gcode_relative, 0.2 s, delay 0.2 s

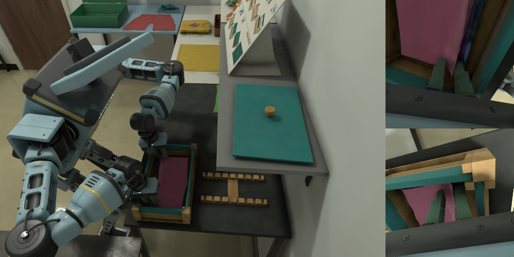R 417 -293 42, 25 1 -97, -97 -5 -25, 17. L 407 -75 42, 27 2 -96, -96 -4 -27, 17. Base. Camera 657 -771 910, -12 71 -70, 99 14 -3

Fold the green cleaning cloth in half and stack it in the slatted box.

T2 G91 G1 X-0.1 Y0.4 Z-0.3
